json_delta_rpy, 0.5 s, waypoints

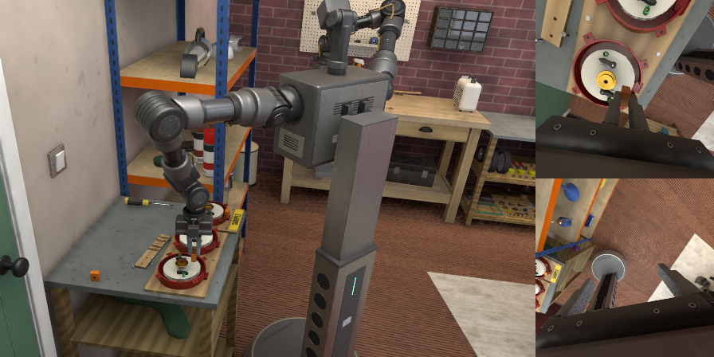R 410 -343 452, 0 0 -100, 0 -100 0, 110. L 97 506 112, 0 0 -100, -58 -82 0, 15. Base. Camera -910 1109 949, 67 -60 -44, -63 -77 7

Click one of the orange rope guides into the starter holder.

{"right": {"position": {"x": 1.1, "y": 0.5, "z": -0.2}}, "left": {"position": {"x": -24.6, "y": -23.2, "z": -14.3}, "rotation": {"roll": -0.2, "pitch": 0.1, "yaw": -10.1}, "grip": 0.05}, "base": {"forward": 0.0, "left": 0.0, "turn_left": 0.1}}
